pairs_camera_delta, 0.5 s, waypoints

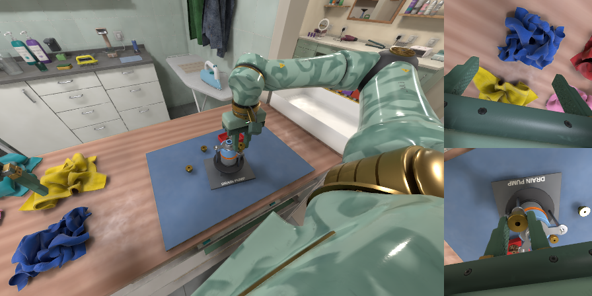R 60 -9 474, 0 70 72, -93 27 -26, 27. L -462 125 314, 0 70 72, -77 46 -44, 110. Base. Head -40 46. Camera 519, 0 -70 -72

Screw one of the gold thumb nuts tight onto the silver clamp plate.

R: position x=+2 y=+1 z=+1 rotation rx=+0.3 ry=+43.6 rz=+44.9 grip=-27 | L: position x=+0 y=+1 z=+0 | base forward=+0 left=+0 turn_left=+0.0 | head pan=+0.2 tilt=+0.0
